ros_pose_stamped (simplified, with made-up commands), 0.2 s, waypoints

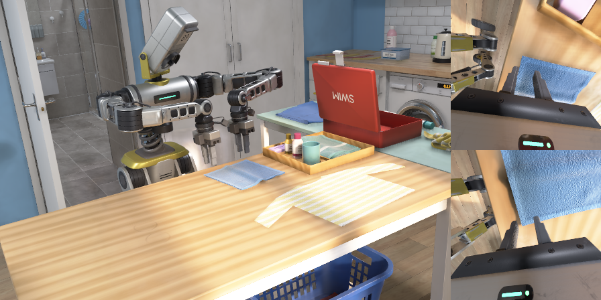R 355 22 55, 9 1 -100, 99 8 9, 33. L 342 192 57, 8 1 -100, 99 8 8, 31. Base. Camera 1765 -874 650, -78 54 -32, 59 81 -7
right_pose: {position: {x: 0.3547, y: 0.0222, z: 0.0552}, orientation: {x: 0.677, y: 0.734, z: 0.036, w: 0.029}}
right_gripper: {position: 0.0326}
left_pose: {position: {x: 0.3422, y: 0.1918, z: 0.0568}, orientation: {x: 0.679, y: 0.733, z: 0.029, w: 0.027}}
left_gripper: {position: 0.0312}
base: {forward: 0.0000, left: 0.0000, turn_left: 0.000}

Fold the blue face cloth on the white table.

right_pose: {position: {x: 0.3548, y: 0.0188, z: 0.0407}, orientation: {x: 0.679, y: 0.733, z: 0.034, w: 0.029}}
left_pose: {position: {x: 0.3432, y: 0.1889, z: 0.0418}, orientation: {x: 0.681, y: 0.731, z: 0.031, w: 0.027}}
